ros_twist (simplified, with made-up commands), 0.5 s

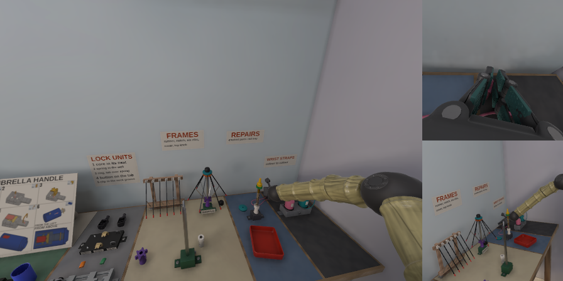R 1074 -2 36, 80 18 -57, 24 -97 2, 10. Base. Camera 137 35 707, 87 36 -33, 38 -92 0

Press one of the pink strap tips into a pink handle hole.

twist: {linear: {x: -0.013, y: 0.004, z: 0.051}, angular: {x: -0.50, y: -0.04, z: 0.44}}
gripper: {position: 0.000}
cmd_vel: {linear: {x: 0.000, y: 0.000}, angular: {z: 0.000}}
